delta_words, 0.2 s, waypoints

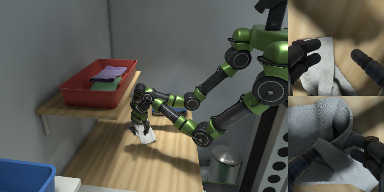R -18 745 1188, 31 95 -4, 85 -30 -43, 40, tips 0 -29 145, 12 28 147, -12 28 147. L -26 703 967, 6 100 -2, -99 5 -9, 42, tips 0 30 145, 12 -29 146, -12 -29 146. Base. Camera 806, 0 43 90, 100 0 0

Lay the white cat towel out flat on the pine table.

R left 1 up 1 away 1 close 8t500505500i500495500m500496500 L right 0 close 1t500500500i500500500m500500500 B500500500
